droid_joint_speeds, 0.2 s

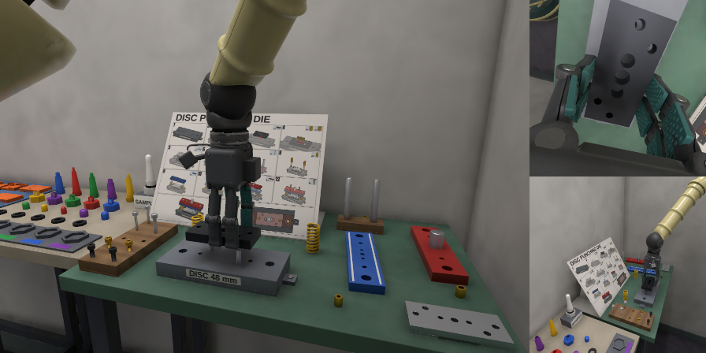R joints 158 38 7 130 -58 -45 -37, 547 -326 883, 0 1 -100, 98 -22 0, 56. Torso joints 521. Base. Camera 21 -429 1114, 97 8 -24, 8 -100 0

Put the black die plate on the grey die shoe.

[-0.04, -0.01, -0.01, -0.01, -0.02, 0.04, 0.01, 0.59, 0.000, 0.000, 0.000, 0.00]
